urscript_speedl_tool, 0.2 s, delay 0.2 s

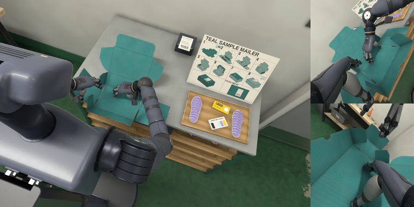R -79 1021 557, -3 100 2, -96 -3 29, 96, tips 15 -12 122, 21 106 124, 5 106 125, -12 107 122, -28 104 102. L -238 899 509, 3 100 3, -72 4 -70, 96, tips 15 12 123, 21 -106 124, 4 -106 125, -13 -107 122, -28 -102 103. Base. Camera 1856, 8 88 46, 100 -10 0

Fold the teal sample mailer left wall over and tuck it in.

speedl(in_tool([0.000, 0.000, 0.000, 0.00, 0.00, 0.00]), a=5) # right
rq_move(0) # right
set_thumb([0.000, 0.000, 0.000]) # right
set_index([0.000, 0.000, 0.000]) # right
set_middle([-0.005, 0.003, 0.000]) # right
set_ring([0.000, 0.000, 0.000]) # right
set_little([0.000, 0.000, 0.000]) # right
speedl(in_tool([0.087, 0.020, 0.057, -0.06, -0.01, -0.47]), a=5) # left
rq_move(0) # left
set_thumb([0.000, 0.000, 0.000]) # left
set_index([0.000, 0.000, 0.000]) # left
set_middle([0.000, 0.000, 0.000]) # left
set_ring([0.000, 0.000, 0.000]) # left
set_little([0.000, 0.000, 0.000]) # left
set_base([0.000, 0.000, 0.00])
